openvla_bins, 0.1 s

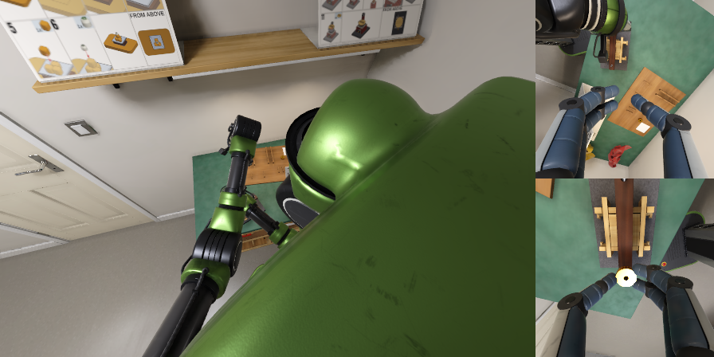R -169 139 888, 0 54 84, 62 66 -42, 19, tips 0 -18 146, 12 19 147, -12 17 146. L -103 -73 757, 1 54 84, -56 -69 45, 16, tips 0 17 146, 12 -16 146, -12 -16 147. Base. Head -54 57. Camera 1801, 0 -54 -84

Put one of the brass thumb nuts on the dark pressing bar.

128 129 129 128 128 128 8 128 128 128 128 128 128 128 128 128 128 128 128 128 128 128 35 128 128 128 128 128 128 128 128 128 128 128 128 128 128
